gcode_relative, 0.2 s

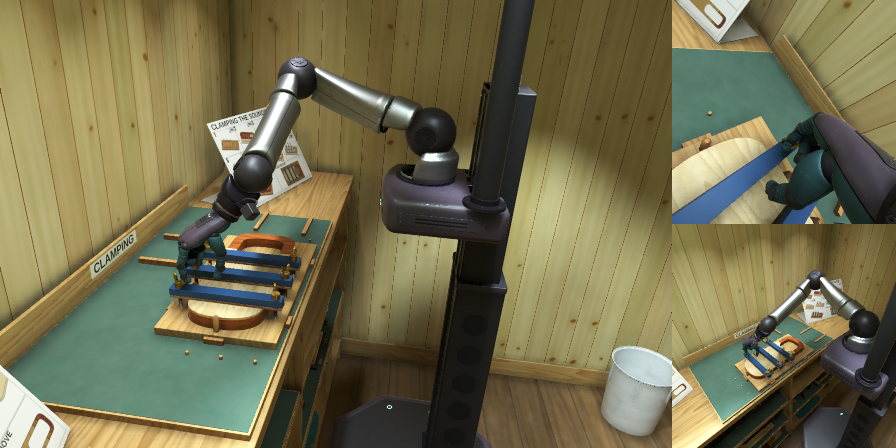R 502 308 107, 0 0 -100, 87 49 0, 28, tips 15 16 124, 15 75 125, 7 43 74, -10 41 66, -21 40 59. Base. Camera 115 1186 647, 12 -91 -41, -99 -15 5

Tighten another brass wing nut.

G91 G1 X0.1 Y4.3 Z0.2 A-0.1 B0.0 C-4.8 S30.2
